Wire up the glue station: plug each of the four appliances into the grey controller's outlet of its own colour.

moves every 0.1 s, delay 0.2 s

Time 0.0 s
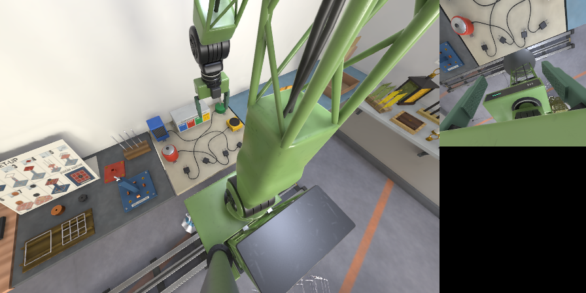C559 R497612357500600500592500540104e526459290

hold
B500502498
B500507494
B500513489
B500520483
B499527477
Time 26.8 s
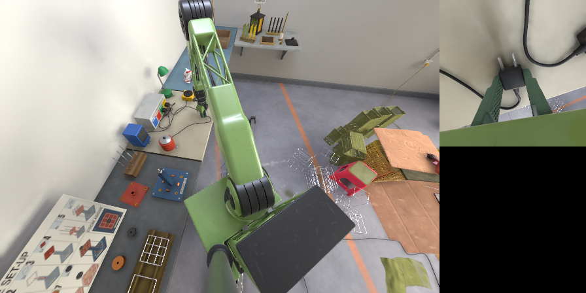C559 R471732463501600500537500593036e481559429

R498490500
R494479499500499500500
R484470496500498500500
R472468494500497500500
R461475492500496500500
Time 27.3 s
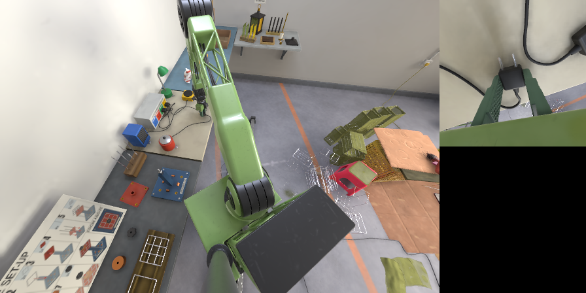C559 R469726463500600500536500593036e480552425

R453485491500495501500
R449493490499495501500
R448495489499495500500
R448495489500495500500
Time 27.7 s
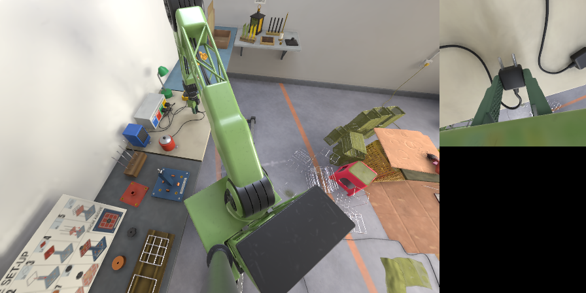C559 R451717459500600500530500595036e467547417

R448496490500496500500
R449496490500496501500
R449496490500495501500
R452497490
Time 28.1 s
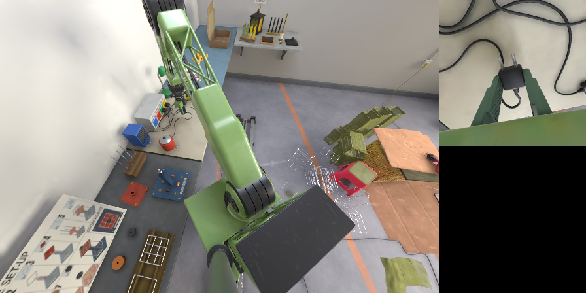C559 R428715454500600500523500597036e452548410

R457500492500498500500
R462507496500498500500
R466513498
R472518500
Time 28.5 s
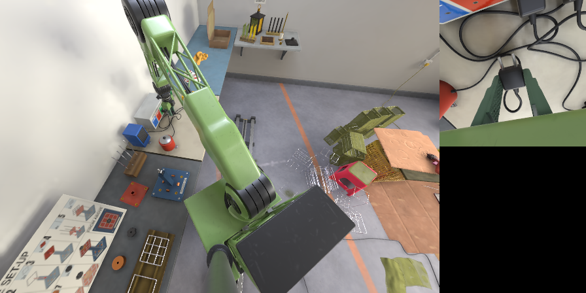C559 R407714451500600500518500598036e440552404

R477518502
R485514502
R492509501
hold
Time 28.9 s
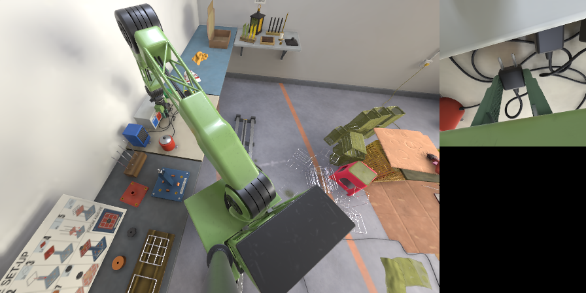C559 R396722451500600499518501598036e433560404

hold
hold
hold
R495501500
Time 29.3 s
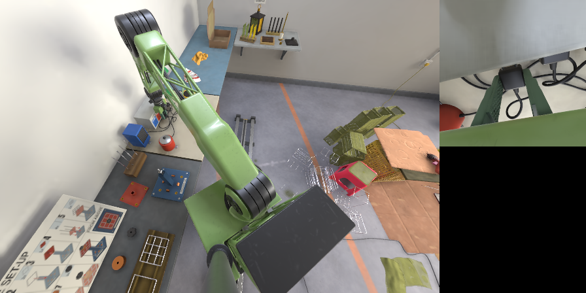C559 R395723451500600500518500598036e432561404

R490501501
R489501502
R489500502
R488499502
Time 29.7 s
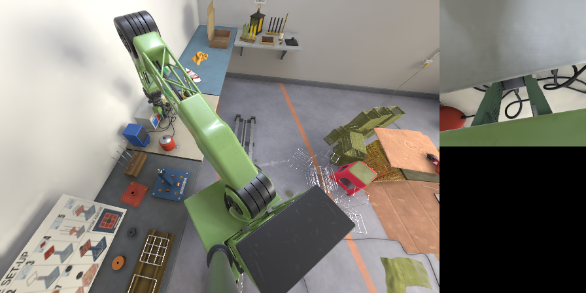C559 R392723452500600500518500598036e431563403

R488500502
R488500503
R487500503
hold
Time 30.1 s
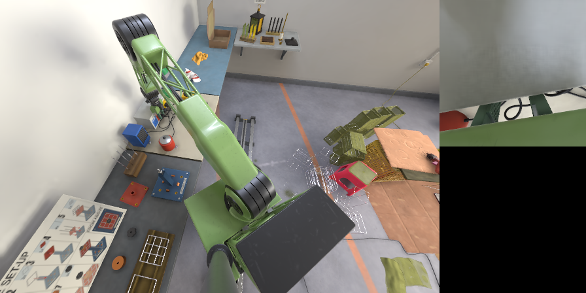C559 R388723452501600499518501598036e428564403

R492500502
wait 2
R498500501
R502500500
R503500500
